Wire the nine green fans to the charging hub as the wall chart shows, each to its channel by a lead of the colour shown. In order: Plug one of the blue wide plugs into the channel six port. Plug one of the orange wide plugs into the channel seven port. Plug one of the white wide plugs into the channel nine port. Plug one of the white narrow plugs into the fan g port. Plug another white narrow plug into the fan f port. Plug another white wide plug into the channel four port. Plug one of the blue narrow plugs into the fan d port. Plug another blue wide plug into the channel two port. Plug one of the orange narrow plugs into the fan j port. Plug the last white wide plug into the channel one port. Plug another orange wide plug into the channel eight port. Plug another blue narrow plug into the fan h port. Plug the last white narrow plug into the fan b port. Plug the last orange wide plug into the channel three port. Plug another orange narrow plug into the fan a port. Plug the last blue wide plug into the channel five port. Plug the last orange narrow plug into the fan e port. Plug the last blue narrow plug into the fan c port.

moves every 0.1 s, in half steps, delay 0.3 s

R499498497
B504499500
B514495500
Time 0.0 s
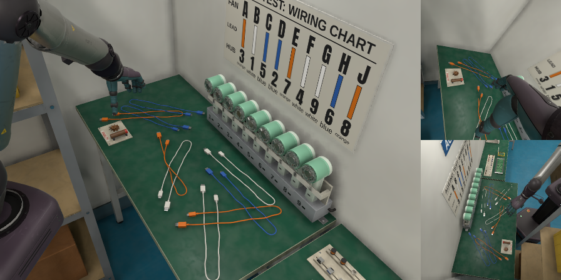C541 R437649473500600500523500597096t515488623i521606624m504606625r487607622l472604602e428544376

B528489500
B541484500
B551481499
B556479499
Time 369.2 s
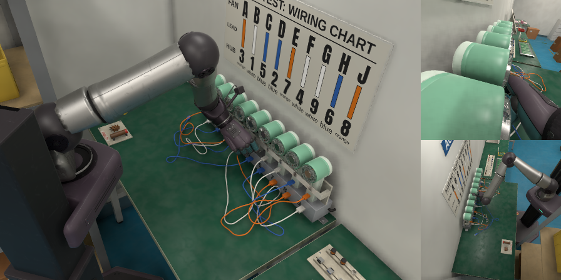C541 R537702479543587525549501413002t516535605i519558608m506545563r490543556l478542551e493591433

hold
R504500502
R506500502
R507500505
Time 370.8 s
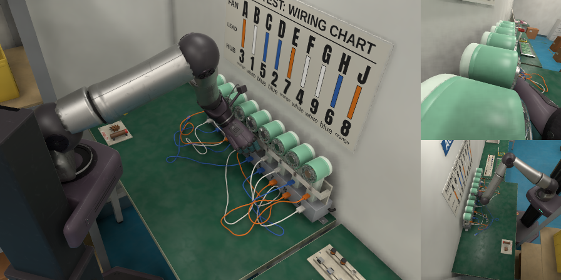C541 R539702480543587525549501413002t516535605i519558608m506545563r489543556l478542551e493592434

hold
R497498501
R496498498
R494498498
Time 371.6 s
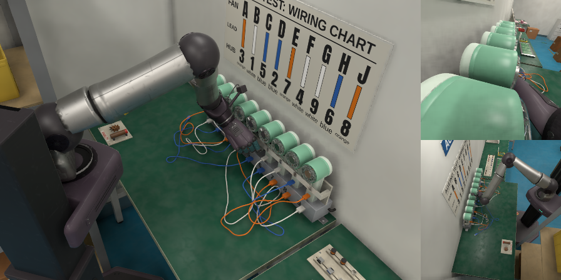C541 R539702480543587525549501413002t517535605i519558607m506545563r489543556l478542551e493592434

Ri501493496
Rt500504498
Rm500500501
hold
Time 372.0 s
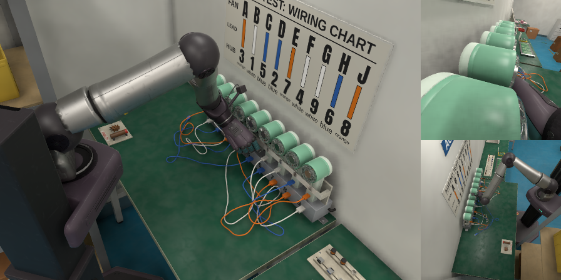C541 R539702480543587525549501413002t519534606i520557607m506545562r489543556l478542551e493592434

hold
R497500501e503506497
R499500502
hold
Rt500506497
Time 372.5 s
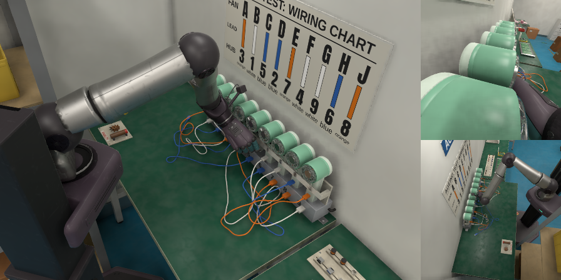C541 R539702480543587525549501413003t519534606i518557607m506545563r490543556l478542551e493592434

Rt500507496i502491495
Rt500509495i502489494
Rt500511494i503488493
Rt500513493i503486492
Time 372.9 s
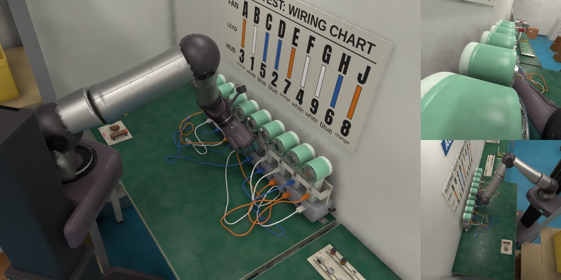C541 R539702480543587525549501413003t519534606i518558607m506545563r489543556l478542551e494593433

Rt500514492i503485490
hold
R500498500t501517491i504483490
R501498498
R502498496
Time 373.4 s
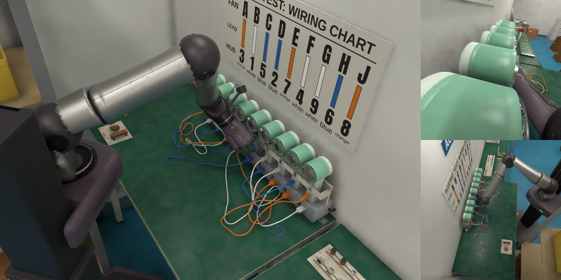C541 R539702480543587525549501413003t519534606i519558607m506545563r490543556l478542551e494593433

hold
hold
R502498496
R500498494
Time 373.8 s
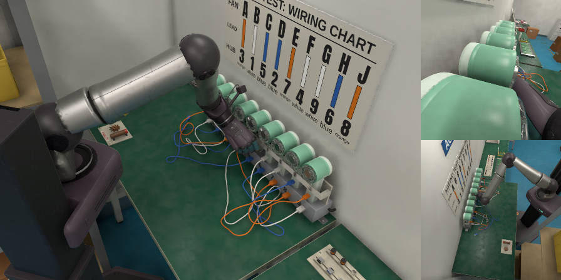C541 R539702480543587525549501413003t519534607i518557608m506545563r489543556l478542551e494592433

hold
hold
hold
R499500497
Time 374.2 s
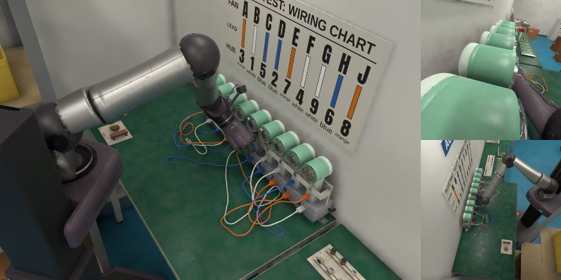C541 R539702480543587525549501413003t519533607i518557608m506545563r489543556l478542551e494592433

R497500501t501514493i503487492
Rt500505498i501495498
Rt500499500i500501500
Rt500496501i499503500
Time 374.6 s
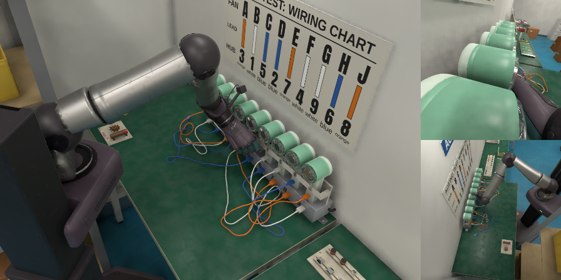C541 R539702479543587525549501413003t518533607i518557608m506545563r489543556l478542551e494592433

Rt500495501i499504500
Rt500497500
Rt500501499i500503500m500499503r500499502l500499501
Rm500499506r500498505l501497503
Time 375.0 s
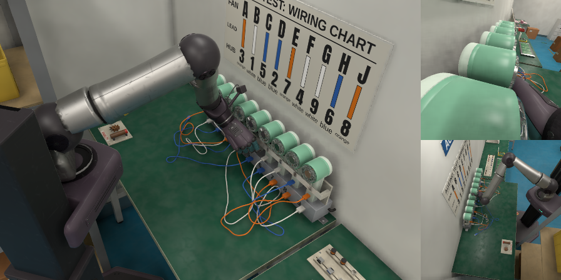C541 R539702480543587525549501413006t518531607i518559608m506545563r490543556l478542551e494592433

Rt499502499r500499504l500499504
Rm500500506r500498506l500499503
Rm500500505r500499505l500501504
R494500498m500499505l501499504
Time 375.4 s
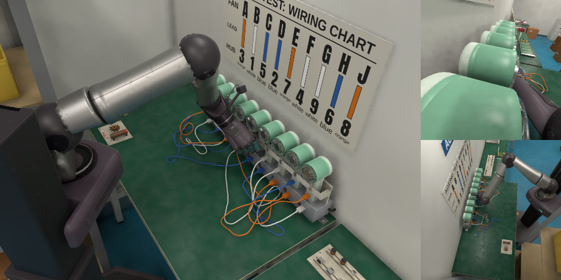C541 R539702480543587525549501413008t518531607i518562608m506544567r490542559l478540553e494592433

R490502494m500500502l501499504
R486506492m500500502r500500502
R484506491
R488504493
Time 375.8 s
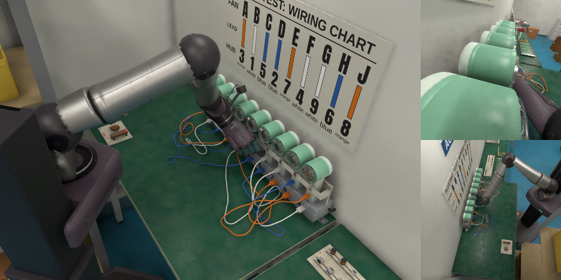C541 R539702480543587525549501413007t518531606i518562608m506544573r490541565l478539558e494592433

hold
hold
hold
R498500499498504499500
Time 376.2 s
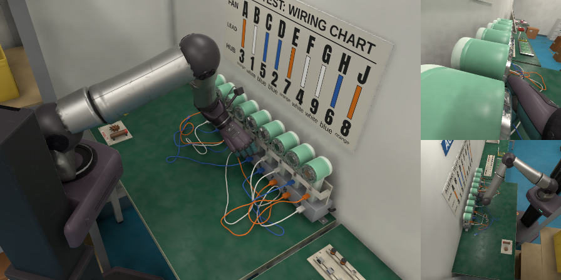C541 R537703479543587525549501413007t518531606i518562608m506544574r490541566l479539559e494592433

R497500501498508499500t500505500i500494499
hold
hold
Rt500501499i500497499
Rt501507495i502491495m500500497r500500498l500501498
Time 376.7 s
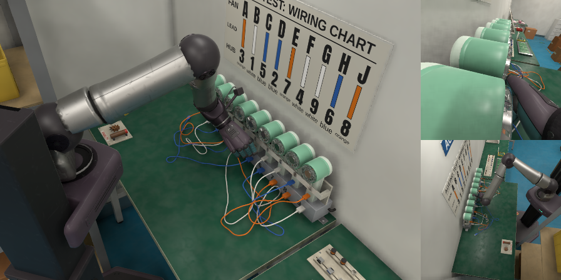C541 R536703479544587523547500412004t517533606i518560608m506544574r490541566l479539559e494593434

Rt502514492i503486491r500500497l501500497
Rt502516491i503485490m500500497l501501497
Rt502516491i503484490m500500497r500500497l501501497
Rm500500497r500500497
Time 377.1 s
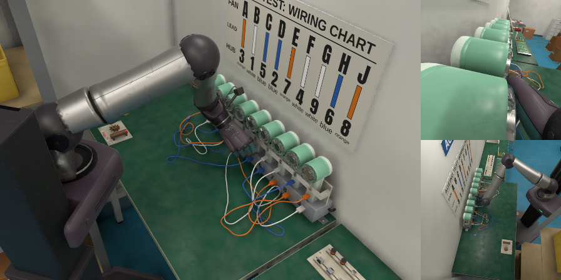C541 R536703479544587522546500411001t518535605i519558608m506544573r490541565l478539558e494593434

Rm500500497l500500498
Rm500500497r500500497l500500498
R498498499
Rm500500497r500501497l500501498
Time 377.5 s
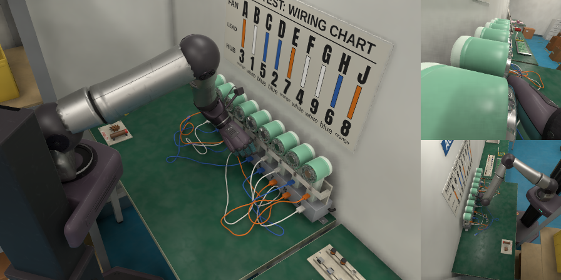C541 R536703479544587522546500411000t518536605i519558607m506544569r490541561l479540555e494593434

hold
Rm500500497r500501498l500501498
R500498500500498500500
R501496498500494500500
R503494497m500501499r500501499
R507494499
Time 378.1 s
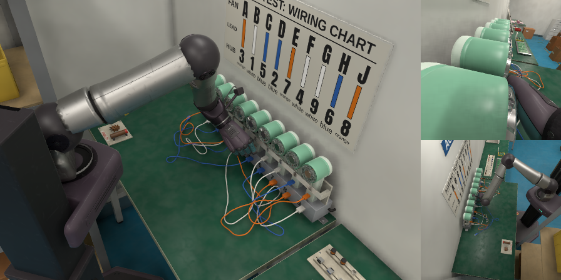C541 R536703479544587522546500411000t518536605i519558607m507544564r490541557l478541552e494593434

R508494501501498498500
R509494504
R511494505
R513494505
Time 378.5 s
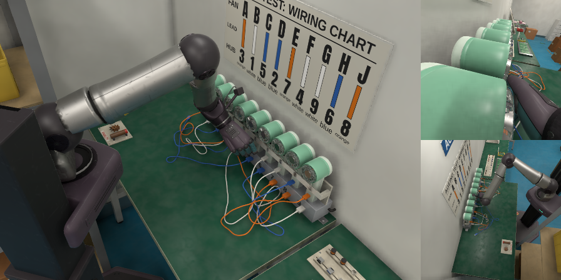C541 R537703479543587524548500412000t517536605i519558607m507545563r490542556l478541551e494593434

R514496508
R514496508
R514496508
hold
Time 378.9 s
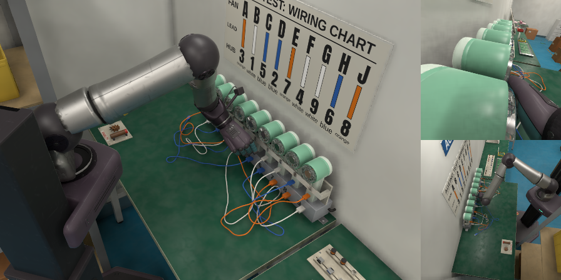C541 R537703479544587524548500412000t516536605i519558607m507545563r490542556l478541551e494593434

Rt505515492r500501499
hold
hold
hold
hold
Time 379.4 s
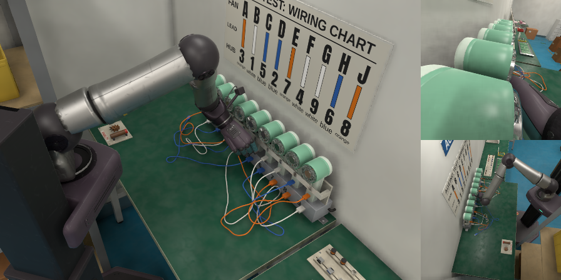C541 R538703479544587524548500412000t515536604i519558607m507545563r490542556l478541551e494593434

R509496504
R509496504
R510496506t506515493
hold
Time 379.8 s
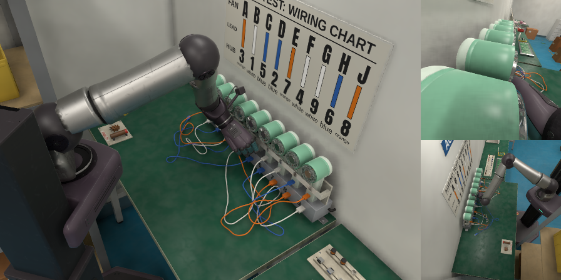C541 R538703479544587524548500412000t515536605i519558607m507545563r490543556l478541551e494593434

R510496506
hold
hold
R504496502
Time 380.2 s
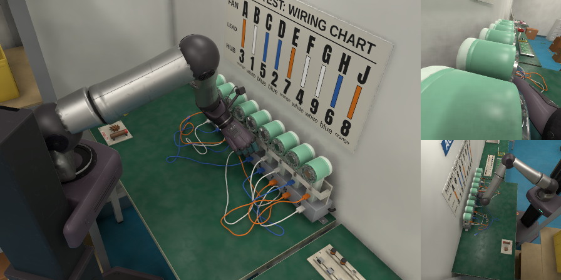C541 R538703479544587524548500412000t515536605i519558607m507545563r490543556l478541551e494593434

R500496500t505512495i502487493
R498496499t502504498i501495498
Rt499499500i499501500
R502494501t498497500i496503499
Rt499495500i498504499
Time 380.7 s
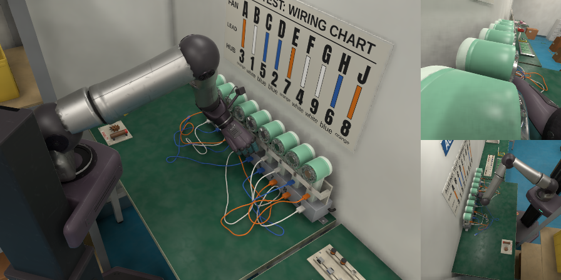C541 R538703479544587524548500412000t516536605i520558608m507545563r490543556l478541551e494593434

Rt501492501i499508499m500499505r500498504l500500503
Rt502493502i499507500m500499506l500499503
Rt502496501i499504500m500500506r500498507l501498506
R497496497m500500506r500500504l500499503
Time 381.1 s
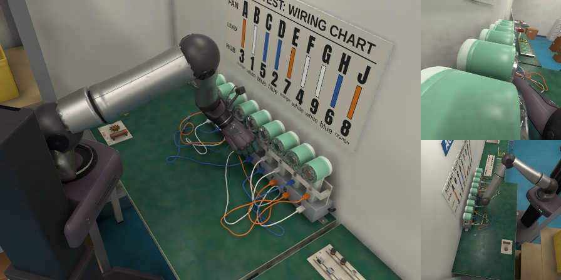C541 R538703480544587524548500412005t515533605i518561608m507545563r490543556l478541551e494593434

R489486491m500500505r500500504l500500503
R476474484m500499504l500500502
R456462471r500500502
R433458462500498500500r500500502
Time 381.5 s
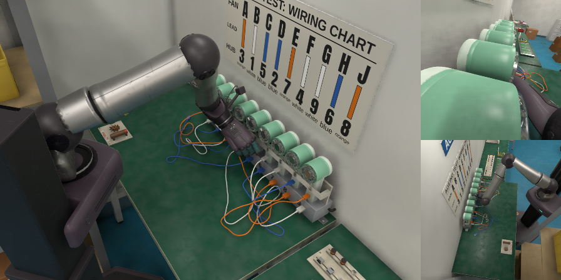C541 R538703480544587524548500412014t517527606i517567607m507544570r490541562l478540556e494593434

R406466470499492502500m500500501l501500501e483454482
R385480492499486502500r500499501e481466503
R369500520498478504500e484490528
R362514543498472504500
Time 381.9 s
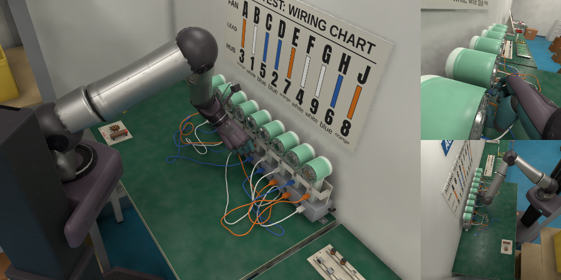C541 R533698476544587524549500413014t517527606i517567607m507543574r490541565l478540558e492587432

R363522565498466504500
R369522583497464503500
R382520599497462503500l500499501e472534584
R395516615497462503500
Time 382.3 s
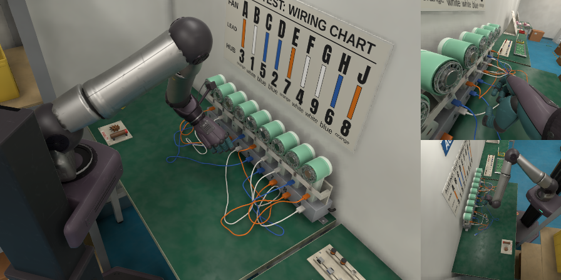C541 R513697478540587528557500418014t517527606i517567607m507543574r490540566l479540559e489583434

R406516624497460503500
R415518630497460503500
R425526636497460503500
R437534639497462503500
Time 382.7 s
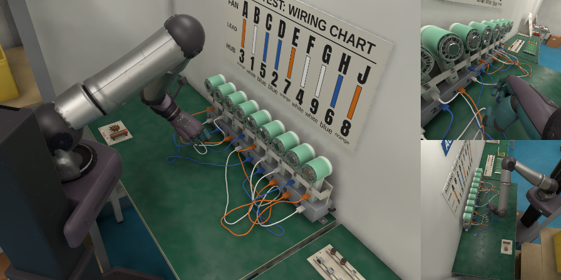C541 R493700493532589534573500432014t517527606i517567607m507543574r490540566l479539560e485588448

R451542638497464503500e464560567
R460546631498466504500
R471540609499472502500
R479532582499478502500
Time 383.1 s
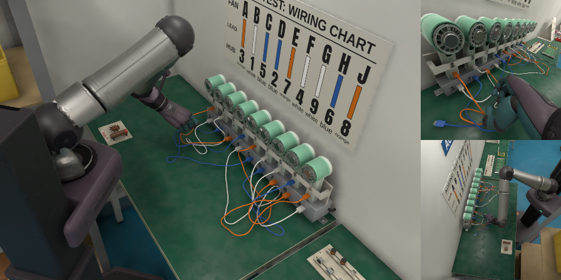C541 R480705516522590538586499450014t517527606i517567607m507543574r490540566l479539560e478594461

R489518547500486500500
R495508522
hold
hold
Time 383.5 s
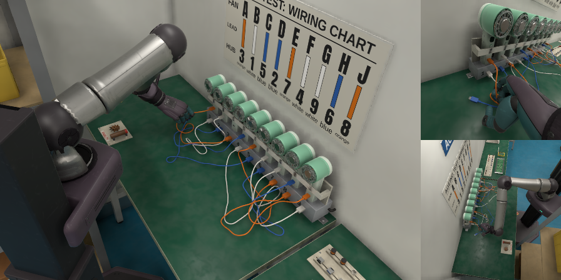C541 R474712535515591539594500465014t517527606i517567607m507543574r490540566l479539560e473603470

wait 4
R502498496
hold
hold
hold
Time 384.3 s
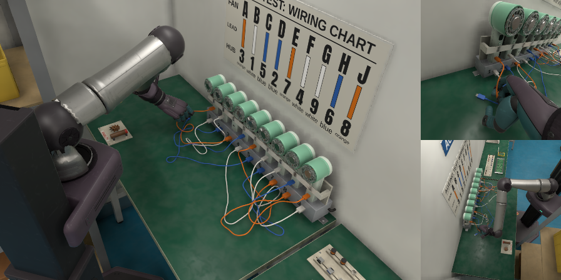C541 R474713538513591540595500468014t517527606i517567607m507543574r490540566l479539560e472605471

hold
R500500500t499489502i499512501
Rt498485510i497520515
Rt498481516i498520517
R501498498t499485515i499512513
Rt502491508i501504504
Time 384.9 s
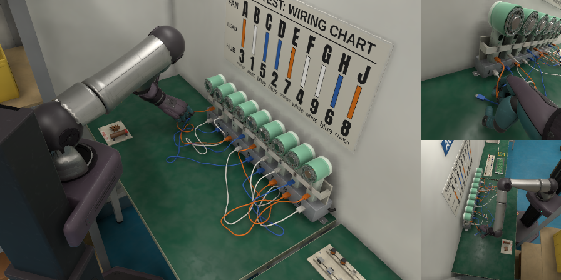C541 R474713538514591540595500468017t517525607i517569608m507543574r490540566l479539560e472605471

Rt501497502
Rt500499500
Rt500499500
R498492499t499499500
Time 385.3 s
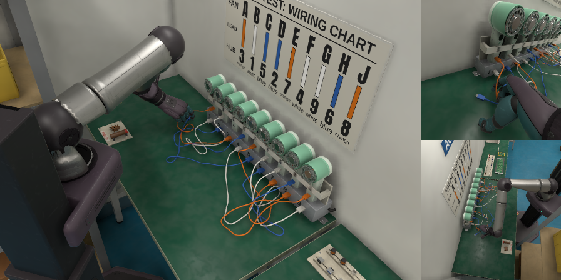C541 R474713538514591540595500468048t516504624i515590625m507543574r490540566l479539560e472605471

R498478499
R497464501
R497454501
R499452502
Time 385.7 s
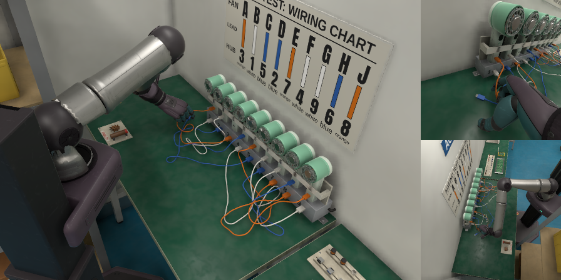C541 R474713538513591540595500468049t516503624i515591625m507543574r490540566l479539560e472605471

R499452502
R497460501
hold
hold
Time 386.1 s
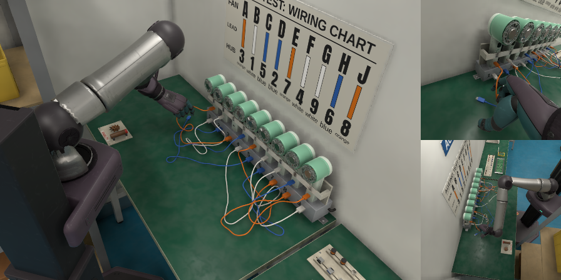C541 R474706539513591540595500468049t515503624i515591625m507543574r490540566l479539560e472600470

R501496498
hold
hold
R503496493497504492500t500490500i500510500
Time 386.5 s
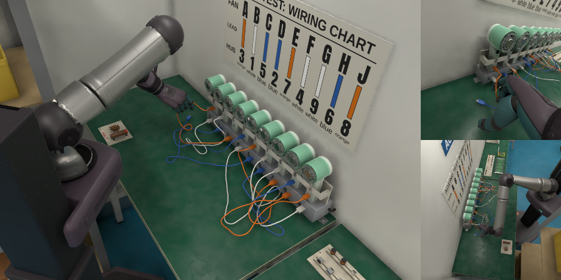C541 R473702539513591540595500468049t515503624i515591625m507543574r490540566l479539560e472597469

R506494485494508483500
R508494480493512475500i500508500
R509494478491514470500
R512492477489516468500e468524532
R512492477489516468500e465526533
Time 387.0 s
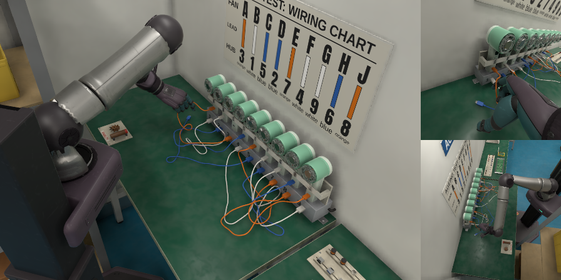C541 R474701538517591538594497466061t515495624i515599625m507543574r490540566l479539560e470597470

R512492475489516468500
R511494474489516468500
R510494476489516469500
R509494478492514473500
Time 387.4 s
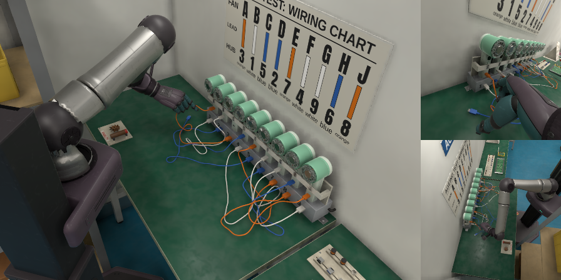C541 R476700534535588531589479459065t515493624i515601625m507543574r490540566l479539560e465599475

R507496483495510481500
hold
hold
R501498498
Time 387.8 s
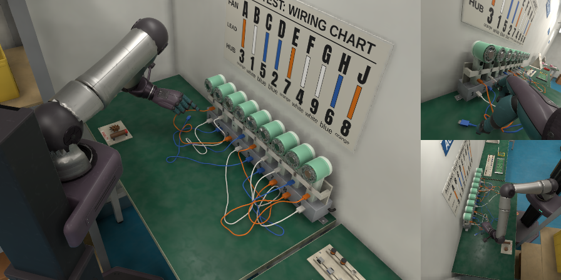C541 R479699530552582522580462454065t515493624i515601625m507543574r490540566l479539560e460603479

hold
hold
R494498515502494512500t500511500i500489500
R489500532507488525500t500513497
R481502553513482538500t500512495i500490496
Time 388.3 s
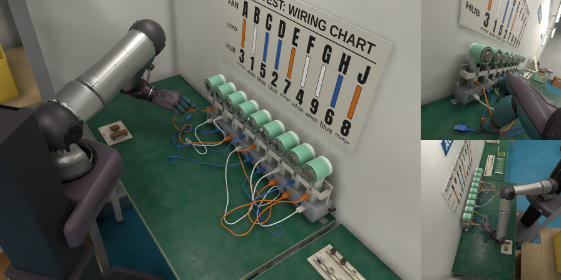C541 R479699529556580520577458452065t515493624i515601625m507543574r490540566l479539560e458604481

R477510562518478546500t500509489i500490487
R481532557517476548500t500510485i500489483
R489554543517478544500t501511487i501490486
R496568526512482535500t501513492i501490493
